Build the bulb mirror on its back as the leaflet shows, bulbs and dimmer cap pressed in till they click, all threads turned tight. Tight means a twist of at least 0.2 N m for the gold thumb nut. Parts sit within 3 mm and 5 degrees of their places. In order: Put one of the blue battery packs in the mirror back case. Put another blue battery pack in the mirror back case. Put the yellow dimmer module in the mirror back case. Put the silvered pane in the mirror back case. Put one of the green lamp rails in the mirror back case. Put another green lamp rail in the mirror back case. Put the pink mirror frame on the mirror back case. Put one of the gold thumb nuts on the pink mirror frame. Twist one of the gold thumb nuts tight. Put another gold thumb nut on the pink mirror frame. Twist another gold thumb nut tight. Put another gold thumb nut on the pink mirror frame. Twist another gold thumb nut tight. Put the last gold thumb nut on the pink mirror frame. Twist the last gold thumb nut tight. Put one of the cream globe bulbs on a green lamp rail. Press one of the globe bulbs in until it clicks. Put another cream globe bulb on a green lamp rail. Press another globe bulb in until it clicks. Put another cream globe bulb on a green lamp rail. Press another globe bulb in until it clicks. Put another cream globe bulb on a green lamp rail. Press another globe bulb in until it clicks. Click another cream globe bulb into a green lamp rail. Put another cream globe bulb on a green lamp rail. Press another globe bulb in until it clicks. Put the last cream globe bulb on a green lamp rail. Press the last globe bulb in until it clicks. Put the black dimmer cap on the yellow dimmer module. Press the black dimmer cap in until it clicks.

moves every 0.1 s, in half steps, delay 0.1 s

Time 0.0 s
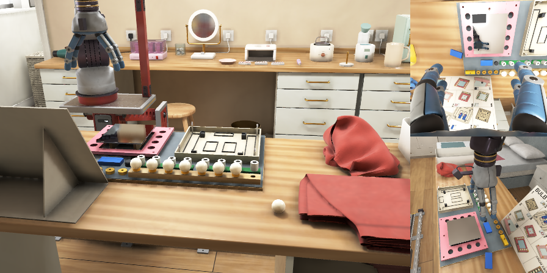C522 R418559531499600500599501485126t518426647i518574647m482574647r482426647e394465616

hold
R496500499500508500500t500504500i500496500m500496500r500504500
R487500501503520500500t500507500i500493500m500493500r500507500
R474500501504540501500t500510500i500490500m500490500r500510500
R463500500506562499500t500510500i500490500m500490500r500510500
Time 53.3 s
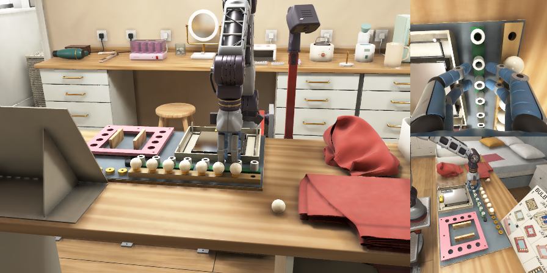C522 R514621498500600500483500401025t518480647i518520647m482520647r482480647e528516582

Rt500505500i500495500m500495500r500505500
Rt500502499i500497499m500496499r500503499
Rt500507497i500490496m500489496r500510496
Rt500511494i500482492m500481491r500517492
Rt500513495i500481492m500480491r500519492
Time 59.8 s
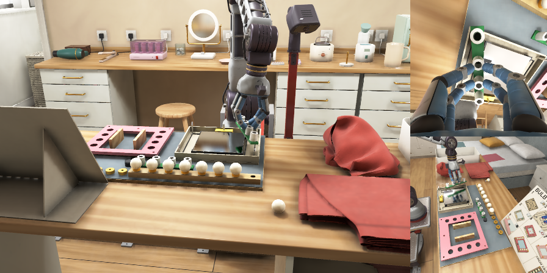C522 R530604529486599501402486489013t518486646i518514646m482515646r482485646e533510616

R519526531500542503500
R509526514502522501500
R504522505
R500514500
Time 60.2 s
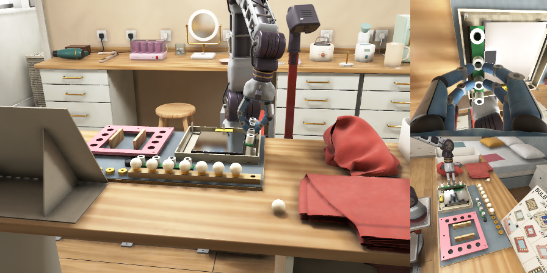C522 R534610535484599506403483516013t518486646i518514646m482515646r482485646e533510617

R500506500
hold
hold
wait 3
R500512500
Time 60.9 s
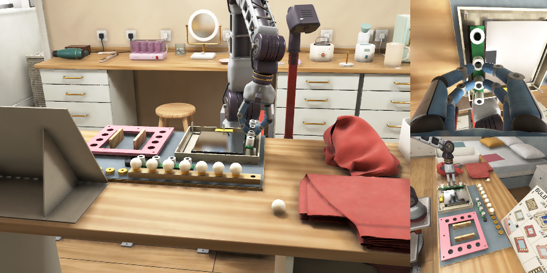C522 R534611535484599506403483515013t518486646i518514646m482515646r482485646e533510617

R500524500500498503500
R500524500
R500518500
R500514500
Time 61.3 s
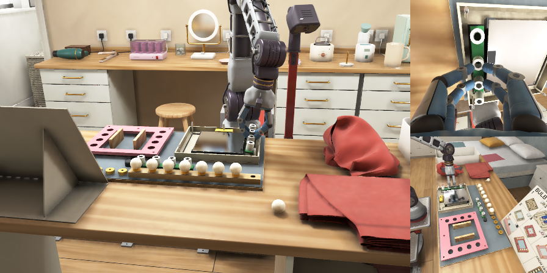C522 R534615535483598506403482515013t518486646i518514646m482515646r482485646e533510615

R500512500
R503506500
R503502500500500497500
R497500500498502486500
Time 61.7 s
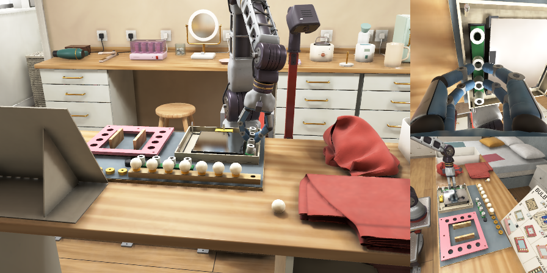C522 R534617535483598506403482515013t518486646i518514646m482515646r482485646e533510614

R492500501496502478500
R491500499497500483500
R495500496
R500502497496500502500
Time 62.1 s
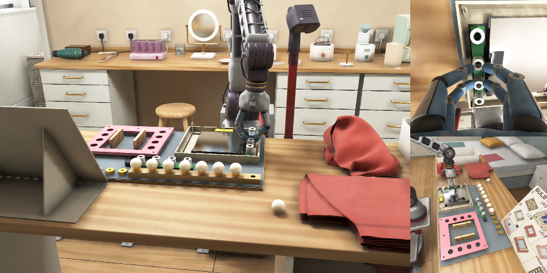C522 R533617534494600504401494515013t518486646i518514646m482515646r482485646e533510616

R502502501495500504500
R503502500498500503500
hold
R500502500497500493500
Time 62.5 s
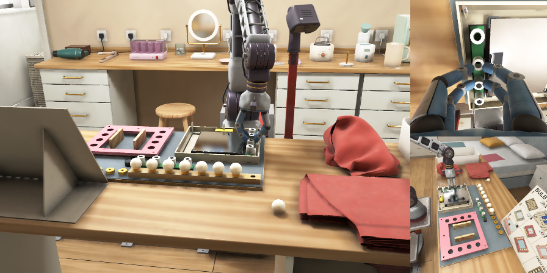C522 R534618534492600502402492516013t518486646i518514646m482515646r482485645e533510617

R496504502495500486500
R494504501
R497502500
Rt501511496i499484493m499480491r499517493
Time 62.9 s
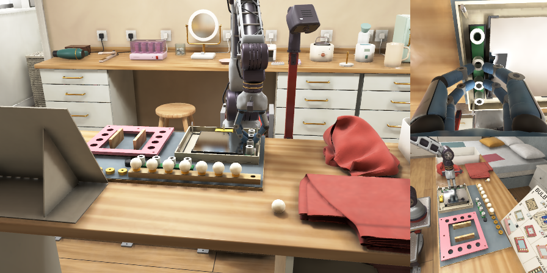C522 R533618535498600500401498516013t518486646i518514646m482515646r482485645e533510618

hold
hold
Rt500506498i500492497m500490496r500509497
R500498500t499500500i500500501m500500501r500501500
Ri500501500m500501500r500499500
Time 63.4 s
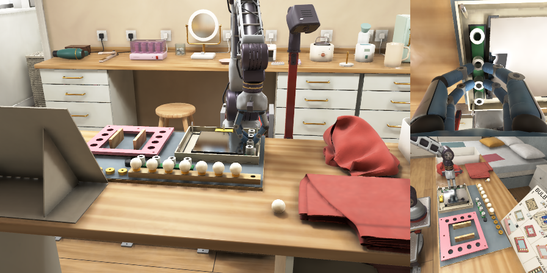C522 R533619535498600500401498516014t518485646i518515646m482515646r482484646e533510618

Rt500499500
Ri500500499m500500499r500500499
R500496500t501499499i500501499m500501499r500499499
R494484498500496500500t500496499i500504499m500504499r500497499
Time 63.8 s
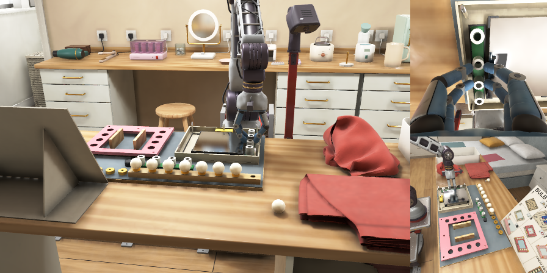C522 R533618535498600500401498516017t518483646i518517646m482517646r482483646e533510618

R483472493500488500500t500496499i500504500m500504500r500496500
R460468481500472500500t500497500r500497500
R435470470500456500500i500502501r500498501
R418478463500444500500t501499501i500502501
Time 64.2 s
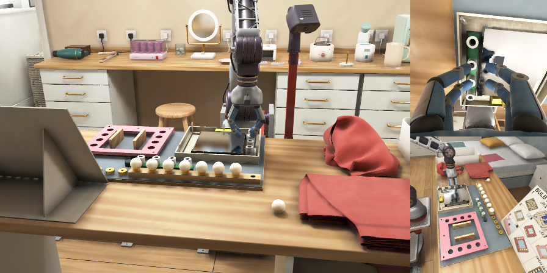C522 R527613532498600500400498501025t518480645i518520646m482521646r482479645e533510619

R410484460500438500500r500499501
R408490456500436500500
R408492456500436500500t500499500m500501500
R409494459500436503500
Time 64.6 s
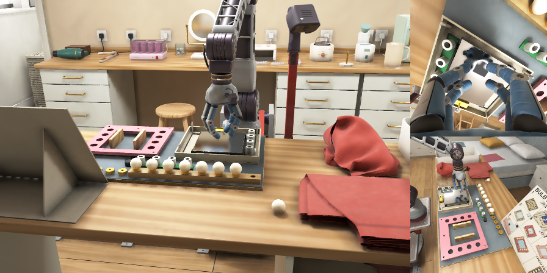C522 R508609523500600500410500457027t519479646i518522646m482521646r482478646e532510610

R409498459500436503500
R407502458499436502500
R407504458499438502500
R409508459499438502500
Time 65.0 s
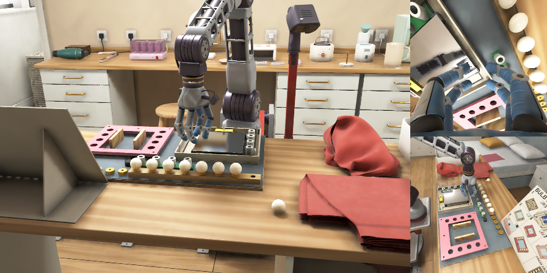C522 R485609513500600500444500417028t518478646i518522646m482522646r482478646e523513594

R413512460502438501500
R427518465502448501500
R443522473499460502500
R468522487499478502500
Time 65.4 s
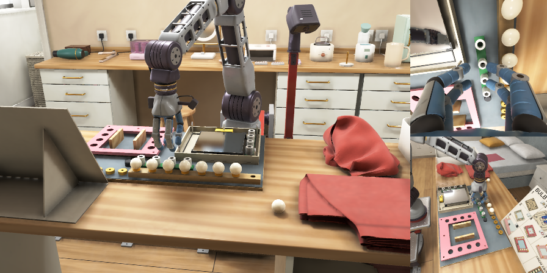C522 R470612507500600501476501403028t518478646i518522646m482522646r482478646e516516584

R489518495499492502500
R498512499
R500506500
R500502500500500500500
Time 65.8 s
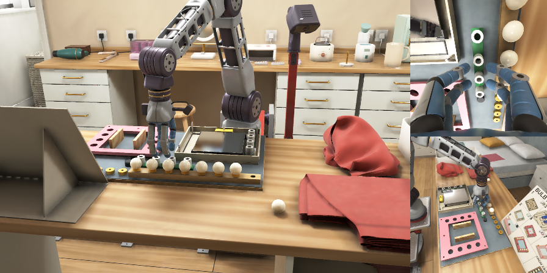C522 R467616505500600500483500401028t518478646i518522646m482522646r482478646e513518581

hold
hold
R500510500
R500520500
R500524500
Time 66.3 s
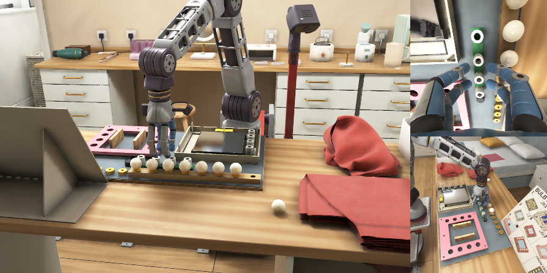C522 R467616505500600500483500401028t518478646i518522646m482522646r482478646e513518581

R500518500
R500512500
hold
hold
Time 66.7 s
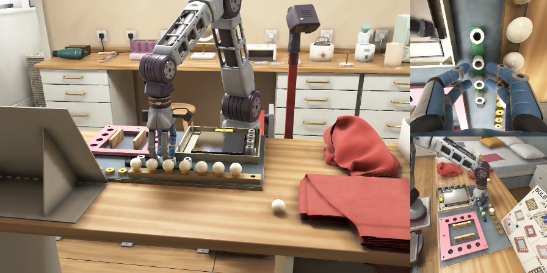C522 R467620505500600500483500401028t518478646i518522646m482522646r482478646e512519580

hold
Rt500503500i500497500m500497500r500503500
R500502503t500506500i500495500m500496500r500505500
Rt500504500
Rt500504500i500495500m500496500r500505500
Rt500504500i500495500m500496500r500505500
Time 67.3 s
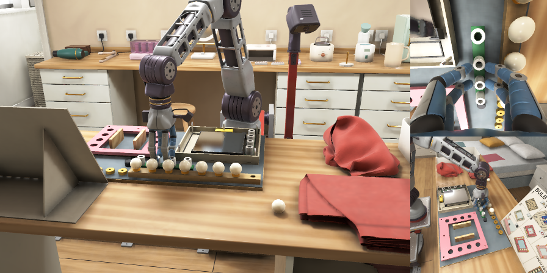C522 R467621506500600500483500401020t518482646i518518647m482519646r482482646e512518580

Rm500496500
Rt500502499i500495498m500496498r500504498
Rt500506497i500487495m500488495r500511495
Rt500511495i500480491m500481492r500518492
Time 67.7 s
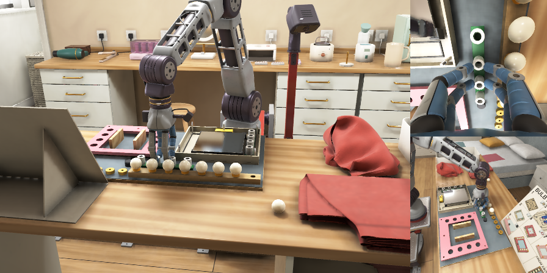C522 R467621506500600500483500401016t518484647i518516647m482518647r482485647e512518580

R500496500t500512495r500519492
R500480500
R500460503500502500500t500512495i500483492
R507448515503518500500r500518492
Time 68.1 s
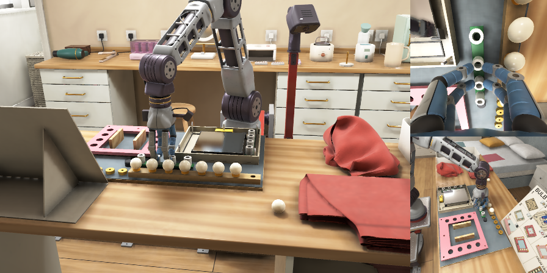C522 R467619506500600500483500401013t518485646i518514646m482516646r482485646e513518580

R515446531506538499500
R525454548507560497500
R530464561507576497500
R531474567508584496500
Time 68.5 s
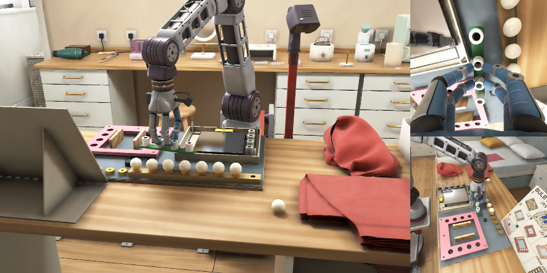C522 R471608514501600503451504413013t518485646i518514646m482516646r482485646e518514590

R531482569509586494500
R531490569507586493500
R533494571507584493500
R531502569506584492500
